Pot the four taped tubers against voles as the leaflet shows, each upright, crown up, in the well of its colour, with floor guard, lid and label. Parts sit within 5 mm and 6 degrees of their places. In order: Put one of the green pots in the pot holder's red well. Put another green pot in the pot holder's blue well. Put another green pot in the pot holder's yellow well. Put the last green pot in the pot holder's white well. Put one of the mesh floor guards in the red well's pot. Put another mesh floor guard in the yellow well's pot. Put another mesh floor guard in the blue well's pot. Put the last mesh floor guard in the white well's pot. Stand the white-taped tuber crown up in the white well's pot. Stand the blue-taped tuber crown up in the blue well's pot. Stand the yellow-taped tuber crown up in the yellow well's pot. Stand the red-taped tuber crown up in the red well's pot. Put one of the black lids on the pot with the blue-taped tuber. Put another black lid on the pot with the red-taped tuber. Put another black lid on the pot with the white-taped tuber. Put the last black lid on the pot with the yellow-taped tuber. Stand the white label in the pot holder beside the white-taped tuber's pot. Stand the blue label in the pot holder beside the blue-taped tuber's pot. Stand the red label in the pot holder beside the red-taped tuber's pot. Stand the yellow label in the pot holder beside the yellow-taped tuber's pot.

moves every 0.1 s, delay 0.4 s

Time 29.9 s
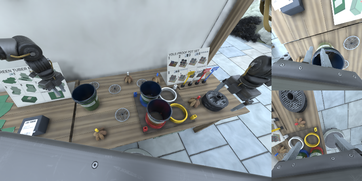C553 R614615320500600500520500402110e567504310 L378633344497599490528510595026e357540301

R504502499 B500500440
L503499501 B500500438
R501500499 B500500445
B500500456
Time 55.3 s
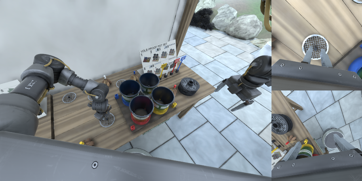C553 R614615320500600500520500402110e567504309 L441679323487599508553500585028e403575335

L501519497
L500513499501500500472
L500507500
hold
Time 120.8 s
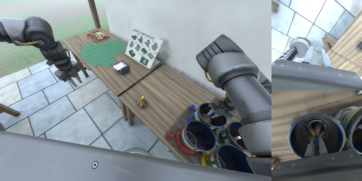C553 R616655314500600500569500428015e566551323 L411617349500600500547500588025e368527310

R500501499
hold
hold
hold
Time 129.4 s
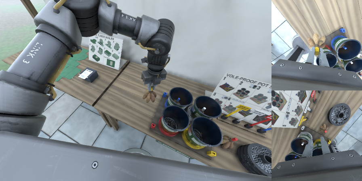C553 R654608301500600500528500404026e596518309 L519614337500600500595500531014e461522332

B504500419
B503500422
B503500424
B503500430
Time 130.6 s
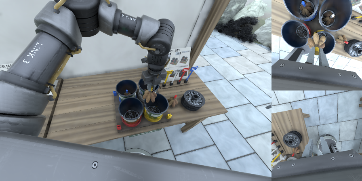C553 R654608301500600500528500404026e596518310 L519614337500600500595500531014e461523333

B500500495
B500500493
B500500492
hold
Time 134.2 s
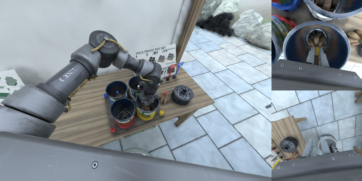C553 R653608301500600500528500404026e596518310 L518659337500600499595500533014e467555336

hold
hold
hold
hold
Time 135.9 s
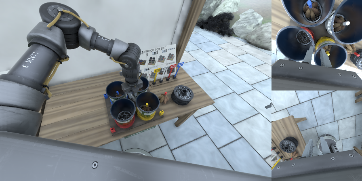C553 R654608301500600500528500404026e596518310 L490635340501600500587500550025e439536340

L443492507500488500500e447493483
L443492506500489500500e449493480
L444492505500489501500e451495478
L444492506500489501500e452498475
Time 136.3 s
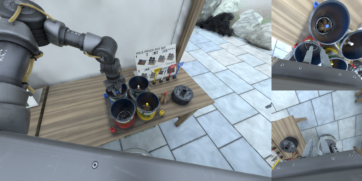C553 R653608301500600500528500404026e596518310 L466631343500600500577500564025e415533338

L444492507500489501500e455499473
L443492506500488500500e459499471
L445492506500489500500e462501471
L453494505500491500500e470503475
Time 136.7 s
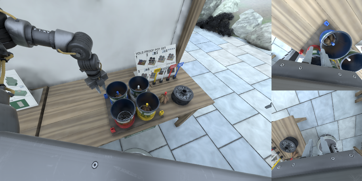C553 R654608301500600500528500404026e596518310 L441628346500600500565500576025e392531330

L463495504500493501500
L480497502500496501500
hold
hold
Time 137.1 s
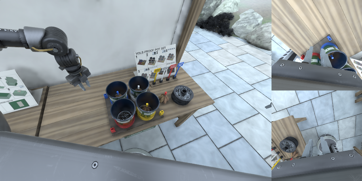C553 R654608301500600500528500404026e596518310 L421625348500600501553499585025e374531317

hold
hold
hold
L513498497500502500506
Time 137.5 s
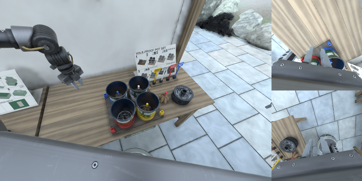C553 R654608301500600500528500404026e596518310 L411623349500600500547500588025e368532312

L528497494500504500500
L541496491500505500500
L548496489499506500500
L550495489499507500500e534489523
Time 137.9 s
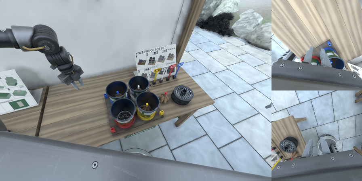C553 R654608301500600500528500404026e596518310 L411623349500600500548500588025e368532312

L550495489500508500500e539488523
L550495489500508499500e539490521
L551496488500507499500
L550496488500507499500
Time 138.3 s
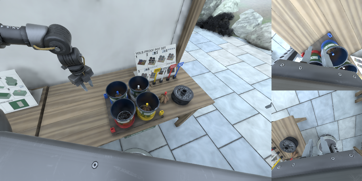C553 R653608301500600500528500404026e596518310 L429622345499600500555500584031e377529319

L550495489500507500500
L550495489499507500500
L550495489499508500500e549493511
L550496489500508499500e548493508
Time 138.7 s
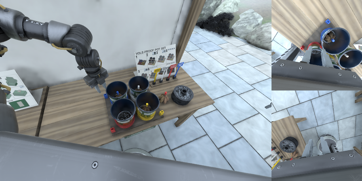C553 R654608301500600500528500404026e596518310 L450620340500600500564500577031e394525329

L549495489500507499500e547494505
L541496490500506500500
L531497493500504500500
L518498496500502499500
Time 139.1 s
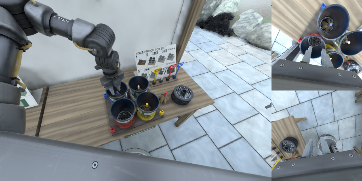C553 R653608301500600500528500404026e596518310 L472618336499600500572501569031e414523335

L506500499500501499500
L499500500
hold
hold
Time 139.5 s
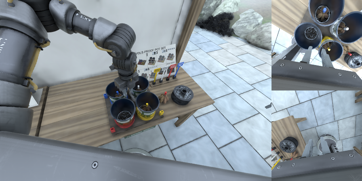C553 R653608301500600500528500404026e596518310 L488616332499600500577501564031e431521337

hold
B500500498
B500500491
B500500481
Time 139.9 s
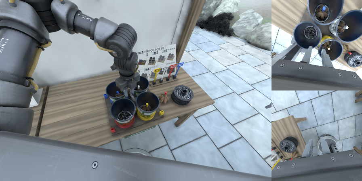C553 R654608301500600500528500404026e596518310 L488616332500600500577500563031e433521337

B500500471
R502501498 L502500499 B500500463
B500500454
L502500499 B500500446
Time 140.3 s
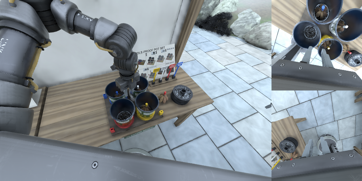C553 R654608301500600500528500404026e596518310 L488616332500600500577500563031e432521336

R500499499 B500500438
B500500432
R501500498 B500500427
B500500424
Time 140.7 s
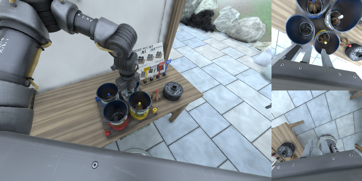C553 R654608301500600500528500404026e594518312 L488616332500600500577500563031e430521335

B500500420
B500500417
L500499500 B500500417
B500500418
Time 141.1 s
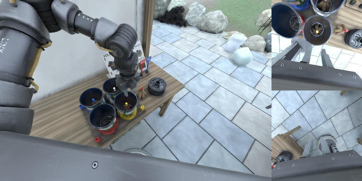C553 R654608300500600500528500404026e594518312 L489617332500600500577500563031e430521335

B500500420
B500500423
B500500427
R499499500 B500500431
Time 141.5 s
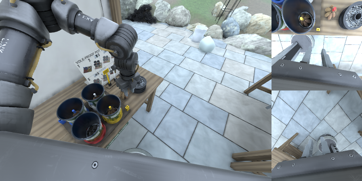C553 R654608300500600500528500404026e594518313 L489616332500600500577500563031e429521334

B500500436
B500500444
B500500452
R499499501 B500500461
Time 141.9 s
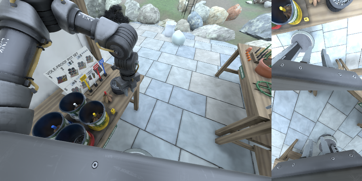C553 R654608301500600500528500404026e594518312 L489616332500600500577500563031e430521335

R498499501 L498500500 B500500469
R498499501 B500500479
L498500500 B500500489
R498500501 B502500497
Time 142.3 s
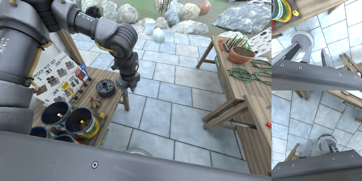C553 R654608301500600500528500404026e595518311 L488616332500600500577500563031e431521336

B507500500
B514500501
B522500501
R501501503 B530500501
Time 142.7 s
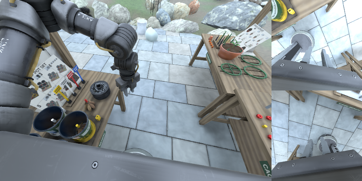C553 R654608301500600500528500404026e596518310 L488616332500600500577500563031e432521337

B537500500
B544500500
B550500500
R500500501 B555500501
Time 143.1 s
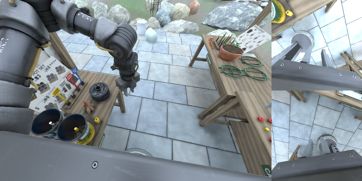C553 R653608301500600500528500404026e596518309 L488616332500600500577500563031e433521336

B559500501
B564500500
B568500500
B571500500
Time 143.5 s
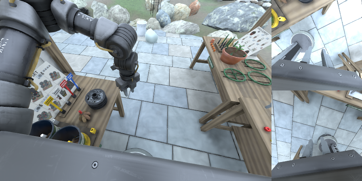C553 R653608301500600500528500404026e596518307 L488616332500600500577500563031e432521334

B571500501
B572500501
B572500500
B571500500
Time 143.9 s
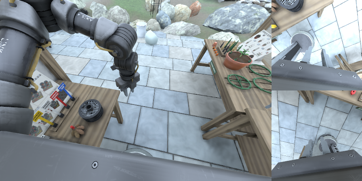C553 R653608301500600500528500404026e596518306 L488616332500600500577500563031e432521333

B569500500
B567500500
B563500500
B559500501
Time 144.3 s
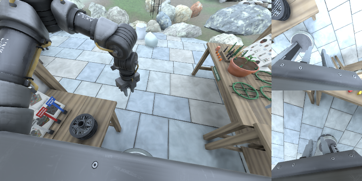C553 R653608301500600500528500404026e596518310 L488616332500600500577500563031e433521336

B554500501
B548500500
B542500500
B535500500
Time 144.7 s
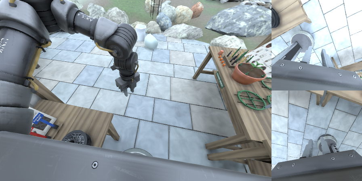C553 R653608301500600500528500404026e596518306 L488616332500600500577500563031e432521333

B528500500
B521500500
B513500500
hold
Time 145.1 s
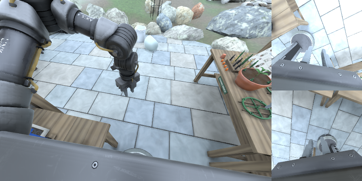C553 R653608301500600500528500404026e596518307 L488616332500600500577500563031e432521334

B501500504
B500500510
L499500499 B500500517
B500500523
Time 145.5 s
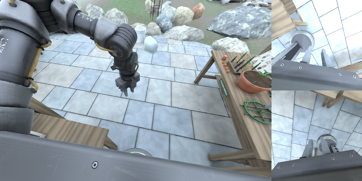C553 R653608301500600499528500404026e596518309 L488616332500600500577500563031e433521335

R499500503 B500500530
B500500538
B499500544
R498499499 L498499499 B499500549
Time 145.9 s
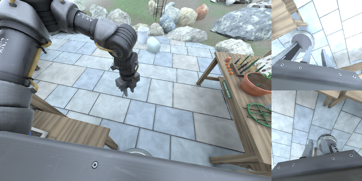C553 R653608301500600500528500404026e597518309 L488616332500600500577500563031e434521338

B500500555
B501500560
B500500565
R500500501 B500500570
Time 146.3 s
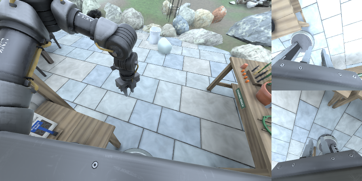C553 R653608302500600500528500404026e597518308 L488616332500600500577500563031e435521338

R499499500 L499500499 B500500574
B500500576
B500500580
R499500500 B500500582
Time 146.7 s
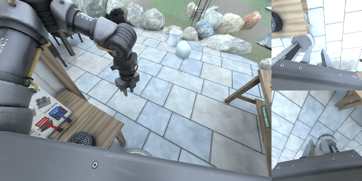C553 R653608301500600500528500404026e598518307 L488616332500600500577500563031e435521338

B500500585
B500500586
B500500587
B500500586
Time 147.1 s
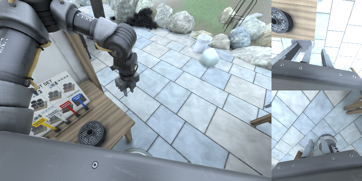C553 R653608302500600500528500404026e598518307 L488616332500600500577500563031e436521338

B500500586
B500500586
B500500584
B500500580
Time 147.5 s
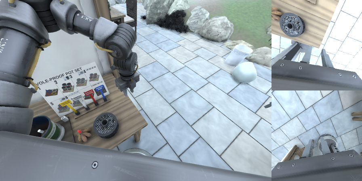C553 R653608302500600500528500404026e599518307 L488616332500600500577500563031e436521338

B500500578
B500500576
B500500572
B500500567
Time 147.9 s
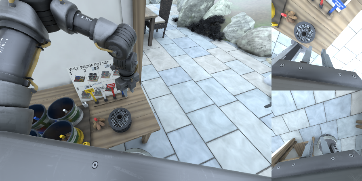C553 R653608302500600500528500404026e598518307 L488616332500600500577500563031e436521338

B500500563
B500500557
R501500499 B500500552
B500500546
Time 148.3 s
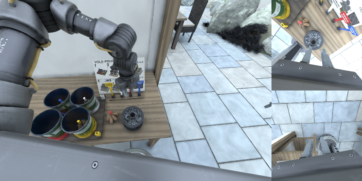C553 R653608302500600500528500404026e598518307 L488616332500600500577500563031e435521338

B500500540
R500500499 L501500500 B500500533
B500500526
R501500499 B500500520
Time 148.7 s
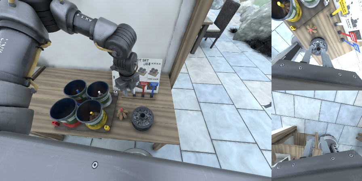C553 R653608302500600500528500404026e597518308 L488616332500600500577500563031e435521338

B500500513
R501500498 B500500506
L501499500
hold
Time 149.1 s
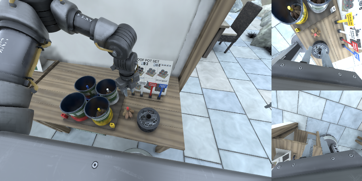C553 R653608302500600500528500404026e596518310 L488617332500600500577500563031e433521336

hold
hold
hold
L495510500
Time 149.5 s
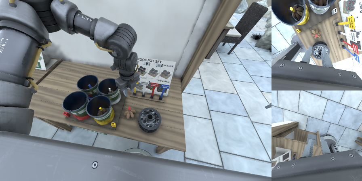C553 R653608301500600500528500404026e596518310 L488616332500600500577500563031e433521337

L491522500500499500500
L490535501
L492543501
L495547501
L497547500e504535507
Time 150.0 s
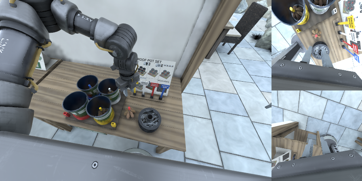C553 R653608301500600500528500404026e596518310 L488618332500600500577500563031e432522337

L499546500e507534505
L499542499e507533503
L499533499e504525502
L499523500e502518501
